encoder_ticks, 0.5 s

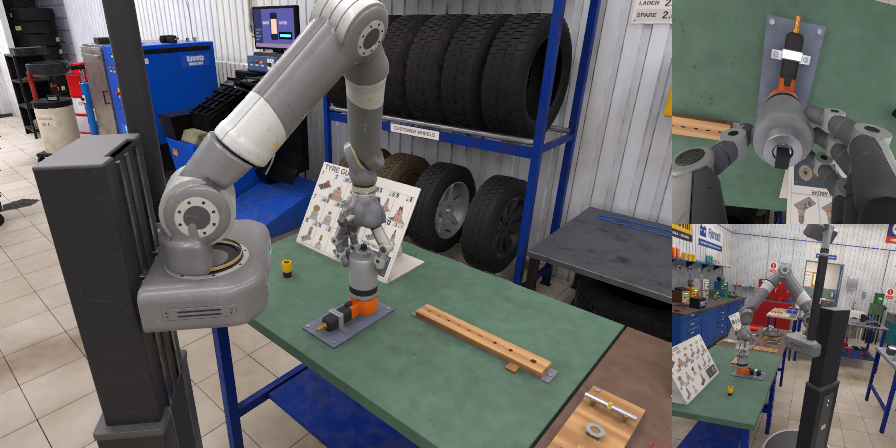R joints -6 40 44 121 -57 44 -65, 388 314 163, -1 1 -100, -72 70 1, 69, tips 0 -48 176, 30 33 178, 0 44 178, -30 32 178. Torso joints 920. Base. Camera 229 -784 752, 8 91 -40, 100 -9 -2
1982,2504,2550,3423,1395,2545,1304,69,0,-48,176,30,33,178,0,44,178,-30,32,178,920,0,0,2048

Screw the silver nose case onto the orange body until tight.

1882,2454,2427,3424,1531,2480,1927,54,0,-30,172,30,23,176,0,34,177,-30,22,176,920,0,0,2048
